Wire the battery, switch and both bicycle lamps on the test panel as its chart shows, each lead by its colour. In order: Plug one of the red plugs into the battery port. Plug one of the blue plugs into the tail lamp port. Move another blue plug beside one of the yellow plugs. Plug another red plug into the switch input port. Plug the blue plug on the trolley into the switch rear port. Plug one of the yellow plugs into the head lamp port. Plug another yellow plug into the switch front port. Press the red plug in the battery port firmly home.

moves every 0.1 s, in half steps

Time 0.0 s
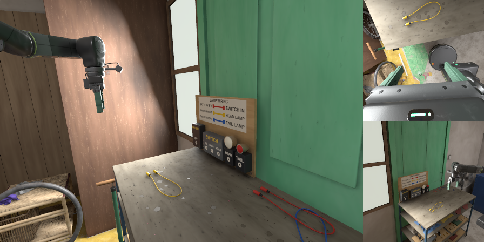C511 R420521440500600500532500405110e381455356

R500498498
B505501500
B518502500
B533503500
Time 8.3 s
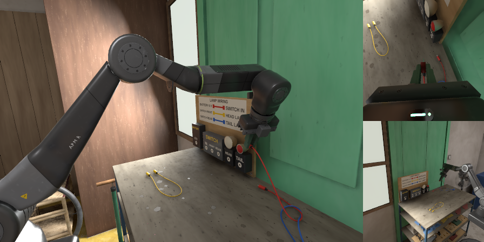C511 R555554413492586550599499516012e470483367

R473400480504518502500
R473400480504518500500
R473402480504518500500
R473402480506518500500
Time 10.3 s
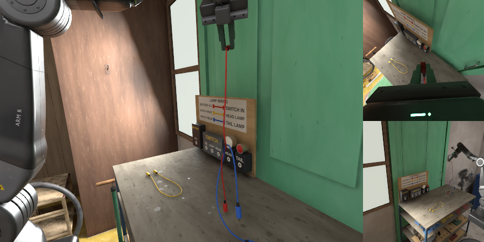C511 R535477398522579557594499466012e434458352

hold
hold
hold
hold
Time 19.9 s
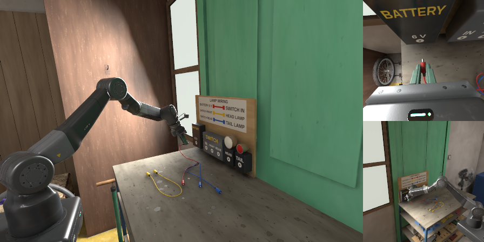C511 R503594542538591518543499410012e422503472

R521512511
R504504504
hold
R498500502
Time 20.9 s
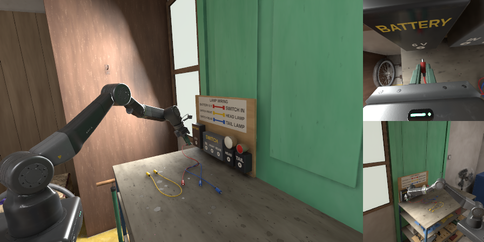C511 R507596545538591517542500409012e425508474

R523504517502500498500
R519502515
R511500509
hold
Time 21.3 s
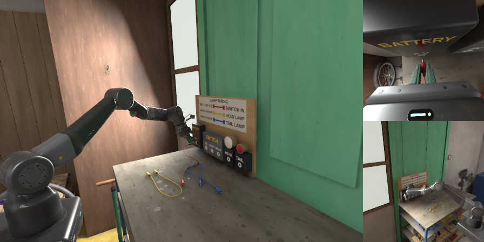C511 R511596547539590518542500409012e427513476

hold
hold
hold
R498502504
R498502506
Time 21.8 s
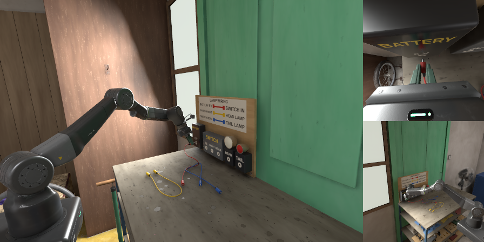C511 R511596547539590518542500409012e427513476

hold
R498502502
hold
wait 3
R500500504
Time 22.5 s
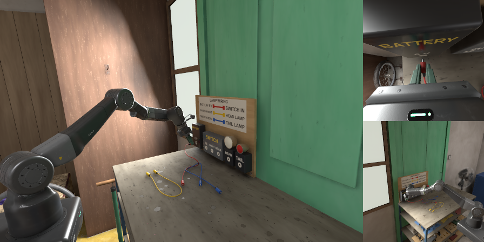C511 R511596548539590518542500409012e427513476

R506498504498498500500
R510498505
R510500507
R510502507
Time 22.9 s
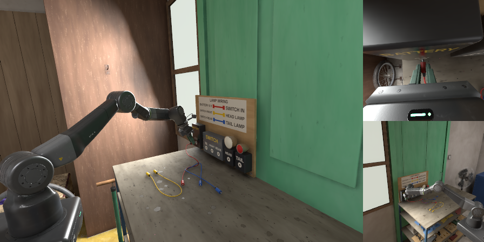C511 R514596548538591517542499409012e429516477

R513500509
R515500509
R517500511
hold
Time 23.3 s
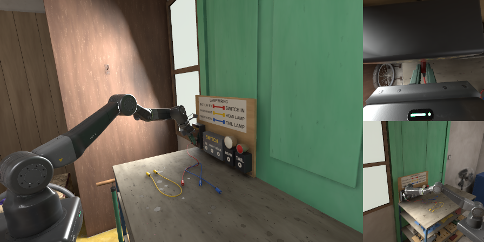C511 R515596549537591517542499409012e430520478

hold
R500500504
R494500500
hold
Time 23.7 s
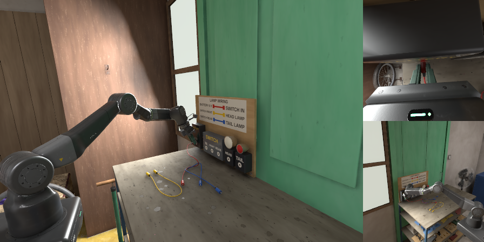C511 R515596549539591518542500409012e430519477

R494500500
hold
hold
R494500500500500502518
hold
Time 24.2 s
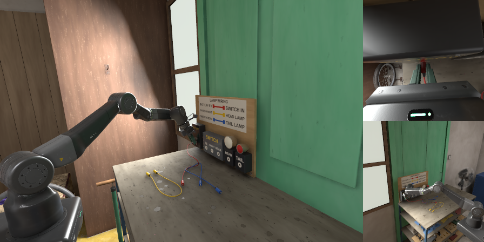C511 R515596549538591518542500409012e430518477

hold
hold
hold
hold
R492488496
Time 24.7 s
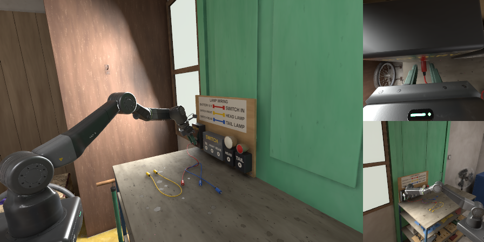C511 R515596549538591518542500409030e429518477

R475466489
R467454478500510500500
R470458464500526500500
R479472451500534500500
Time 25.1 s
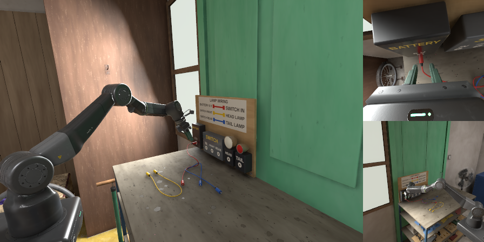C511 R510588545539591516537501407030e425507473

R491486442500536500500
R500496436498538500500
R502500434498538500500
R502502436500538500500
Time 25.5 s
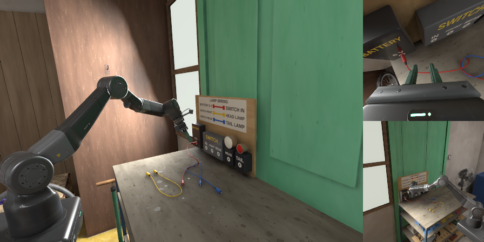C511 R509585530542591503506500400030e424499469

R504502434500538500500
R502502434498538500500
R502500436498536500500
R502500436500536500500
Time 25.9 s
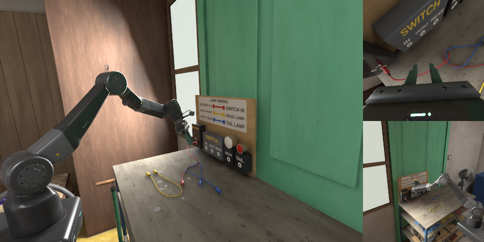C511 R510585515541591491477501403030e425495464

R502502434500538500500
R502502434498538500500
R502502434498536500500
R502502434500536500500
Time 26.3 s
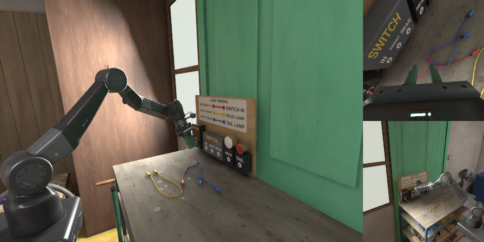C511 R511586499536591479450500413030e426492460

R502500436500538500500
R504500436498538500500
R502502436498536500500
R502502434500536500500
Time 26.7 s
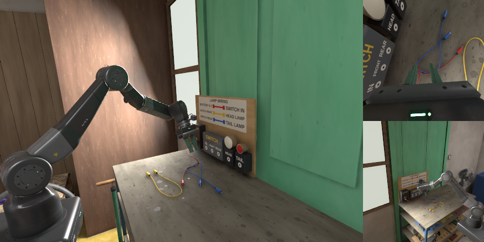C511 R512586485529591470427500431030e429490455

R502502434500538500500
R502500434498538500500
R502500436498536500500
R502500436500536500500
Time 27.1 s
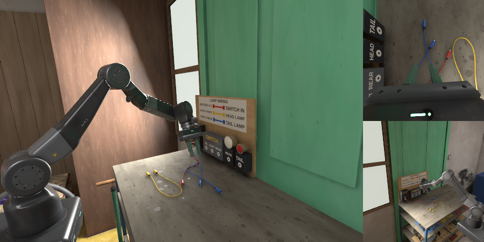C511 R513586469519591463411500455030e433489450

R502502434500538500500
R502504436500538500500
R502512438500536500500
R501526448498536500500
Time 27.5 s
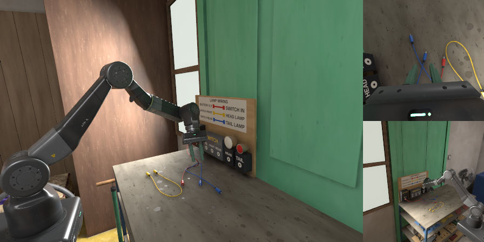C511 R514587455507591459402500482030e438488444

R500546464498536500500
R499552482500532498500
R498544494500526498500
R496528500500516500500
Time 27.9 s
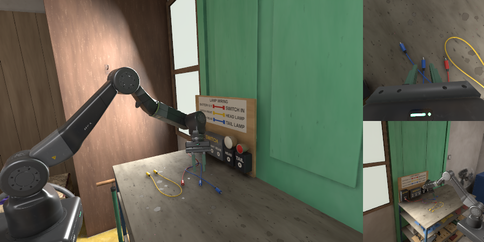C511 R514597449497591458400500507030e444495444

R498512502500506500500
hold
hold
R496516496500500500495
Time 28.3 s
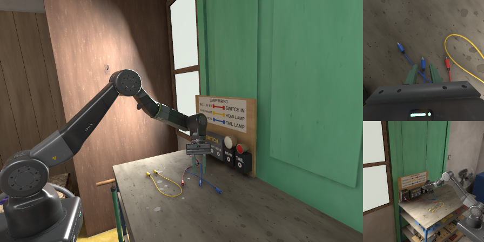C511 R514599449496591458400500510030e445496445

R495532490
R497540490498500500500
R498536494
R496530498
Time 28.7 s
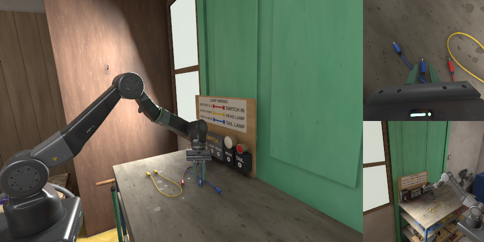C511 R514606447496590458400500510025e447499445

R496520500
R498510502
R498504502
hold
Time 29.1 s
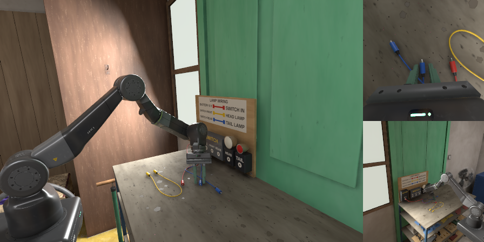C511 R513609447496590458401500510025e448501446

R498500500500500500474
hold
hold
hold
hold
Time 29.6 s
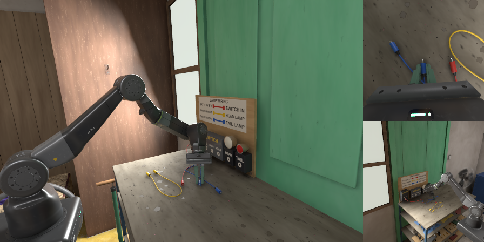C511 R514609447496591458401500510012e448501446

hold
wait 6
R498472498500498500500
R500444492500494500500
R506432474498488500500
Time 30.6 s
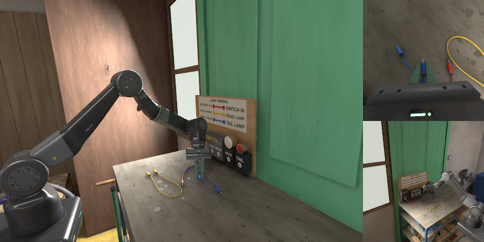C511 R514601446497591458400500506012e446497444

R513434455498484500500
R518442439498482500500
R520450431496482500500
R522452427496482500500
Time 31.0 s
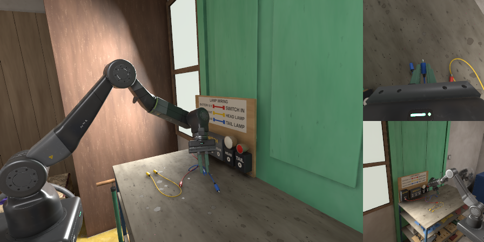C511 R519589431503590456400499493012e443488435

R524452428498482498500
R522452429498482498500
R522452429498482500500
R522452429498482500500
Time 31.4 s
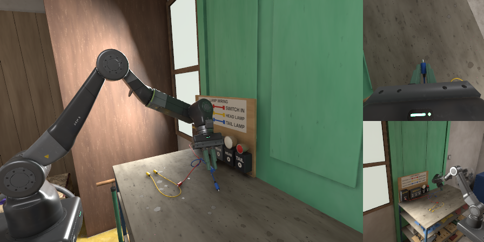C511 R524578415509589456402500479012e441481425

R522454427496482498500
R522454427496482498500
R522452427498482498500
R522452427498482498500
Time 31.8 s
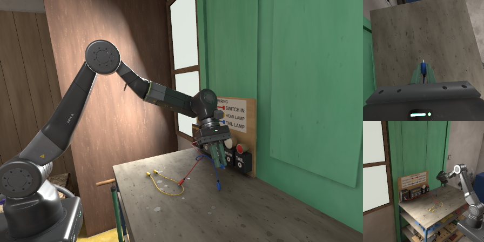C511 R529567399516589457406500465012e438476416

R522452427496482498500
R524452426496482498500
R522450427498482498500
R522452427498482498500
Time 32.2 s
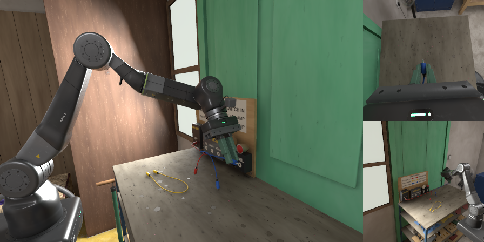C511 R535557382523588458412500452012e436472407

R522452427496482498500
R522452427496482498500
R522452427498482498500
R522452429498482498500
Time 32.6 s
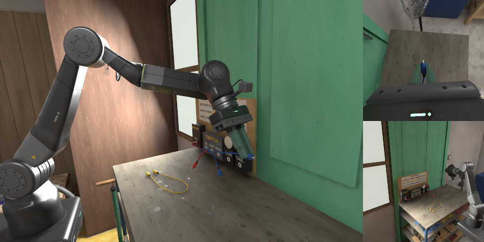C511 R540546366529587461420500440012e434470400

R522452431498482498500
R519458441498486498500
R513470453498490498500
R507484476498494500500
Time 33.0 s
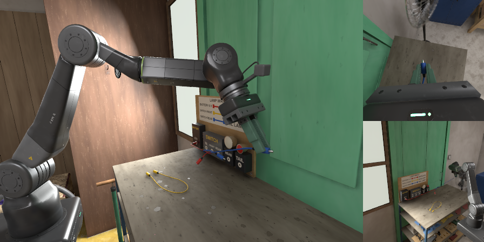C511 R544539354533587463426500433012e435471394

hold
hold
hold
hold
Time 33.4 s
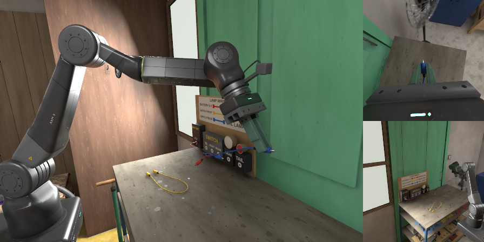C511 R544538353533587463426499432012e435471394

hold
hold
hold
hold
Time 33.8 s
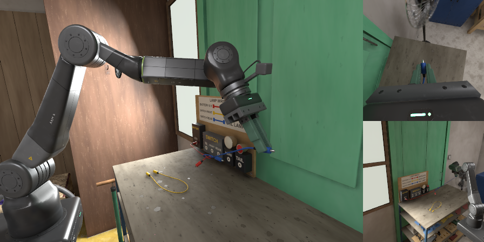C511 R544538353533587463426499432012e435471394

hold
hold
hold
hold
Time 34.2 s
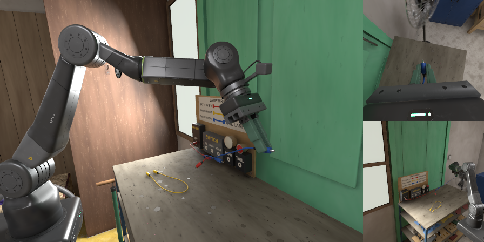C511 R544538353533587463426499432012e435471394

hold
hold
hold
hold
